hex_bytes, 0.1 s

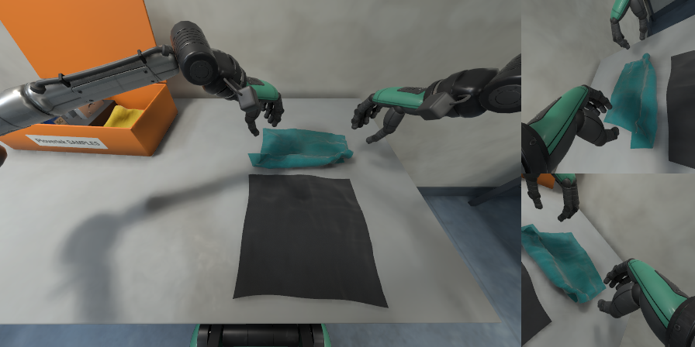R 252 276 335, -6 99 15, -40 -17 90, 33, tips 14 23 125, 21 71 126, 4 71 126, -13 71 122, -28 74 110. L 11 277 354, 6 99 12, -79 12 -60, 38, tips 15 -20 124, 21 -73 125, 4 -73 125, -13 -74 122, -28 -76 109. Base. Head 0 38. Camera 369, 0 80 60, 100 0 0

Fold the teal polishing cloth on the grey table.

7AE8037EC8507FA7F1A178017F480080080E80080080080080080E8008008008007DA7F27F57D08228B7935800800800800800800800800800800800800800800800800800800800800
